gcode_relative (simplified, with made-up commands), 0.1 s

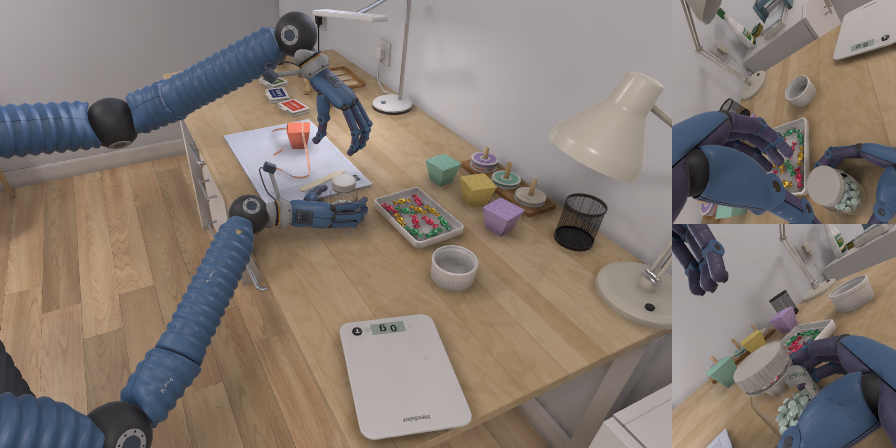R 973 121 41, 84 50 -21, 51 -86 1, 96, tips 15 -14 142, 23 98 142, 6 96 142, -10 97 137. L 953 123 183, 0 -1 -100, -55 83 0, 77, tips 15 5 142, 23 -88 142, 6 -88 142, -10 -89 137. Camera 556 -746 680, 34 73 -60, 91 -42 0

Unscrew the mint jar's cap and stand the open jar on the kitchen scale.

T1 G91 G1 X4.0 Y3.7 Z0.0 A0.0 B0.0 C0.0 S89.6
T1 M100 (index) 0.0 -1.2 0.0
T1 M100 (middle) 0.0 -1.5 0.0
T1 M100 (ring) 0.0 -1.5 0.0
T2 G91 G1 X1.2 Y-1.1 Z-2.8 A0.2 B-0.1 C-3.5 S77.4
